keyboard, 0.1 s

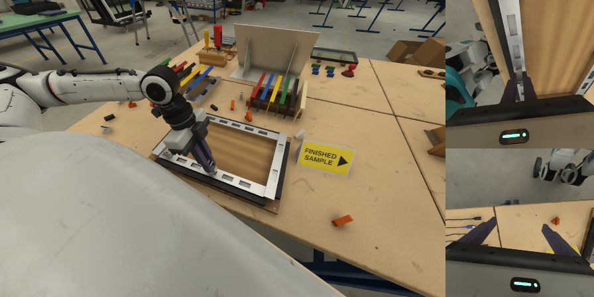R 470 303 -13, 0 100 0, -82 0 57, 128. L -42 398 247, 31 94 -14, 37 1 93, 15. Base. Head 35 52. Camera 471, 0 79 62, 100 0 0

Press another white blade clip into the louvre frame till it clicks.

L> d1 f1 i1 j2 x15
